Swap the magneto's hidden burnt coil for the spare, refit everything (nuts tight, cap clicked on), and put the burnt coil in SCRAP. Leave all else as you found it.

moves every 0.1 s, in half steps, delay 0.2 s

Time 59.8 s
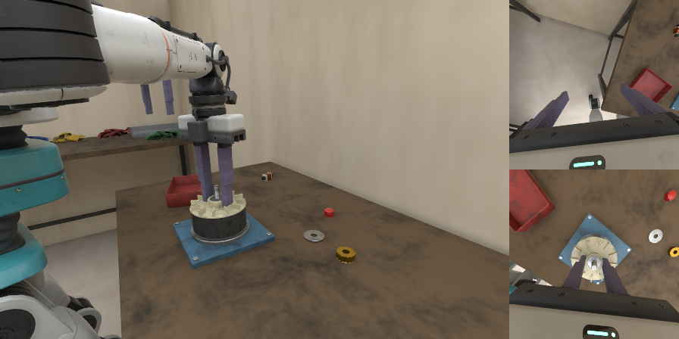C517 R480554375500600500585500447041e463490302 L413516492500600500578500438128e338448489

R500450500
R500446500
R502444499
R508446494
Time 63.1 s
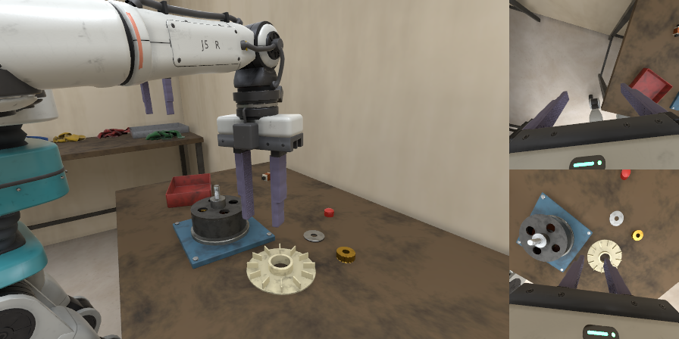C517 R501552353501600500585499448048e454491294 L413516492500600500578500438128e338449490

R433448571501486502500
R435456568501488502500
R448500553501490502500
R464548536501494502500
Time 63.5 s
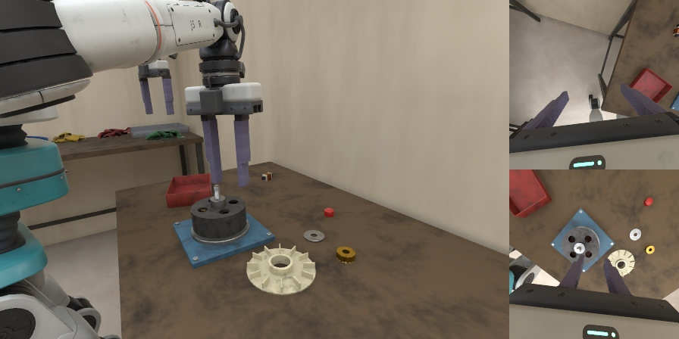C517 R486540368501600500591499458048e460490299 L413516492500600500578500438128e338449490

R484568517
R496564504
R500550500
R500534500
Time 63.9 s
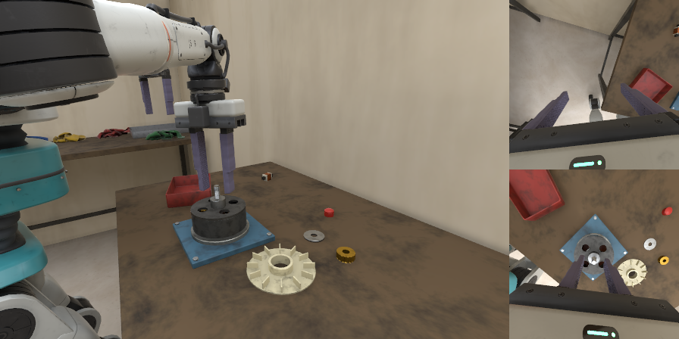C517 R480549375500600500592500461048e463489302 L413516492500600500578500438128e338449490

R500516500
hold
hold
R500500500500500500460
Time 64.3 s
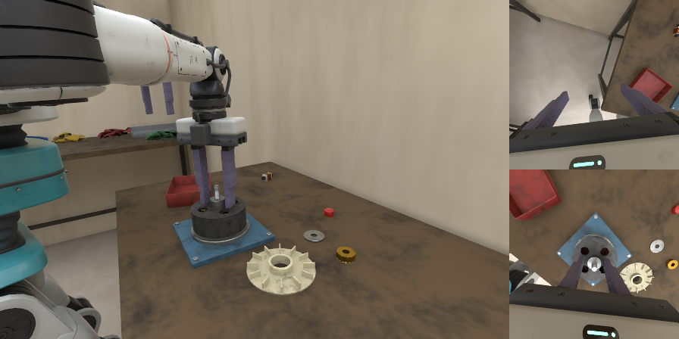C517 R480556375500600500592500461048e463489302 L413516492500600500578500438128e338449490

R500500500500500500460
R500500500500500500460
hold
R500500500500500500469
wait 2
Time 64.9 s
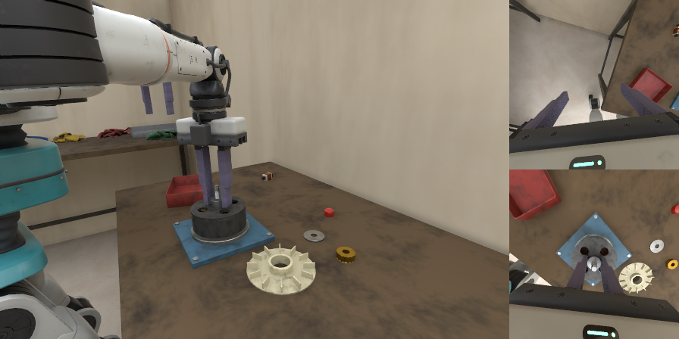C517 R480556375500600500592500461032e463489302 L413516492500600500578500438128e338449490

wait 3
R500480500
R500462500
R501444502
R501430502
R500430500
R498436501
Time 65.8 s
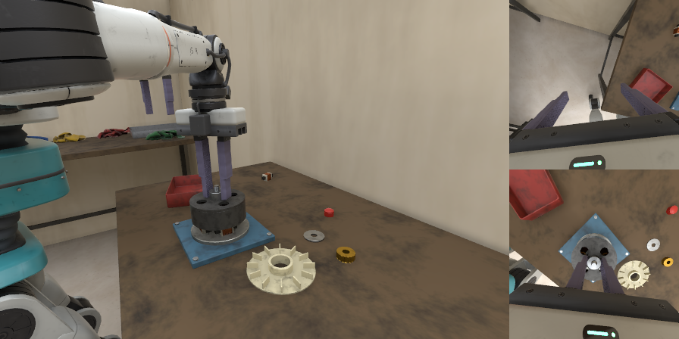C517 R480550375500600500592500461032e463489302 L413516492500600500578500438128e338449490

R498440501
R501438502
R510436506
R521442514
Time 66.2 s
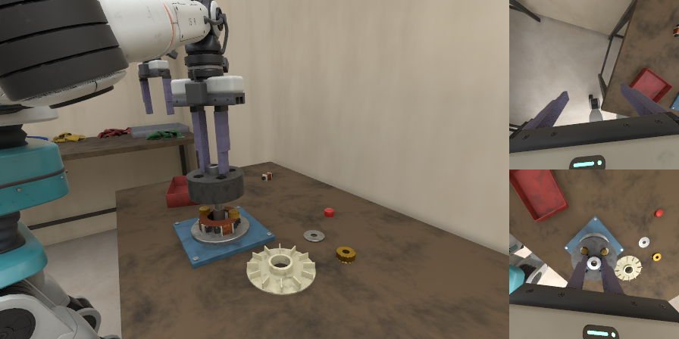C517 R480536375500600500592500461032e465489304 L413516492500600500578500438128e338449490

R543472528
R563506538
R572524542
R570528543e525494541 Le500500500
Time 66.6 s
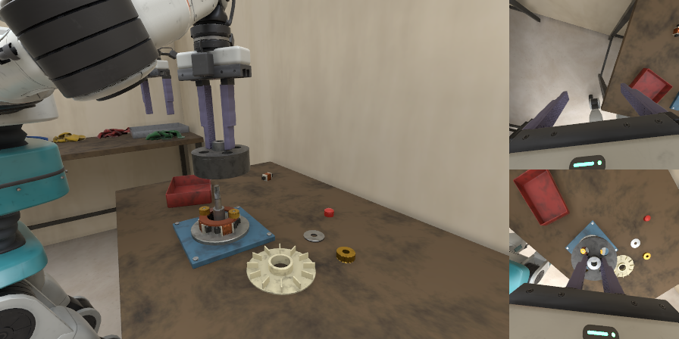C517 R485526378500600500592500461032e470488310 L413516492500600500578500438128e338448490

R570528543
R570530541
R563544538
R554554533
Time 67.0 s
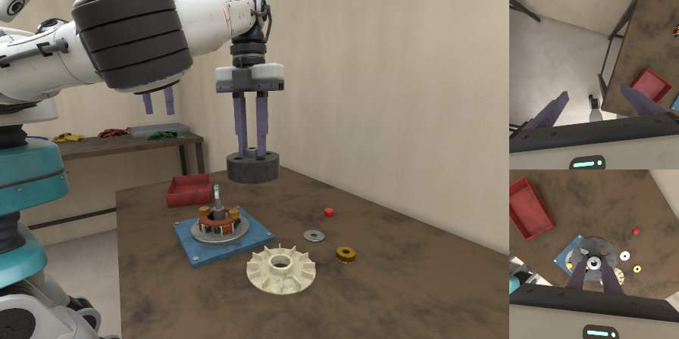C517 R501533387499600500592501461032e475487320 L413516492500600500578500438128e338448490

R538566523
R523572515
R512566505
R504554503
